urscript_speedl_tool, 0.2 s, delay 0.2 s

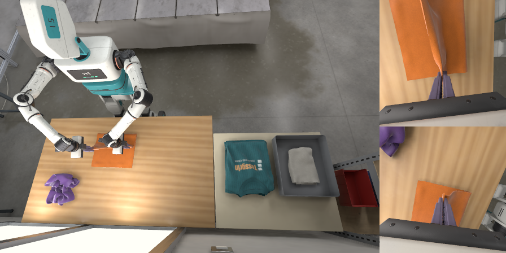R -762 1219 327, 4 99 14, -7 -14 99, 3. L -525 1242 350, 0 99 14, 1 -14 99, 5. Base. Camera 1316, -8 93 36, 100 8 0

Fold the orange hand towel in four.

speedl(in_tool([0.001, -0.035, 0.037, 0.00, 0.00, 0.00]), a=5) # right
rq_move(255) # right
speedl(in_tool([0.002, -0.029, 0.026, -0.04, 0.02, 0.00]), a=5) # left
rq_move(255) # left
set_base([0.000, 0.000, 0.00])
